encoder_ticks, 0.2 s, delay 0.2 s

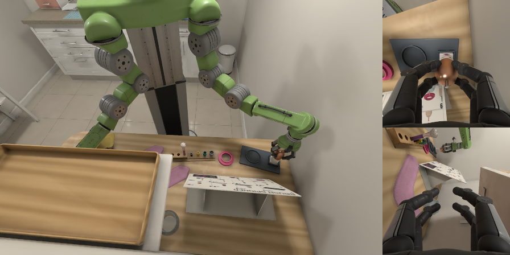R joints 55 -22 85 11 142 -155 -37, 416 -289 973, 45 89 -9, 16 2 99, 25, tips 18 -21 146, 18 21 147, -18 21 147, -18 -21 146. L joints 28 19 45 42 50 -134 -106, 546 443 911, 0 0 -100, 62 79 0, 18, tips 19 17 145, 18 -17 145, -18 -18 145, -18 19 145. Torso joints 729. Base. Camera 795 -89 1706, -57 16 -81, 31 95 -3
2671,1798,3018,2169,3666,287,1626,25,18,-21,146,18,21,147,-18,21,147,-18,-21,146,2365,2263,2562,2523,2613,524,839,18,19,17,145,18,-17,145,-18,-18,145,-18,19,145,729,0,0,2048

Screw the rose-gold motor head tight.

2671,1798,3018,2168,3667,287,1626,25,18,-20,146,18,21,147,-18,21,147,-18,-20,146,2366,2283,2499,2587,2640,485,381,3,18,-2,136,19,12,130,-17,12,129,-17,-11,131,729,0,0,2048
